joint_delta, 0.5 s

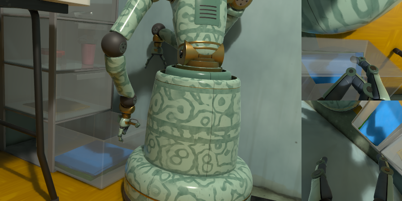R joints 45 -9 -42 90 11 -114 -43, 407 63 468, 0 0 -100, 0 100 0, 83, tips 0 -50 96, 0 49 97. L joints -7 34 -35 80 7 -41 -4, 134 239 195, 1 7 -100, -70 71 4, 0, tips 0 3 92, 0 6 32. Torso joints 36. Camera -1074 412 627, 95 -22 -21, -20 -98 8

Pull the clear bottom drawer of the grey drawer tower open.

L412583532626513477529500t500501497i500490486
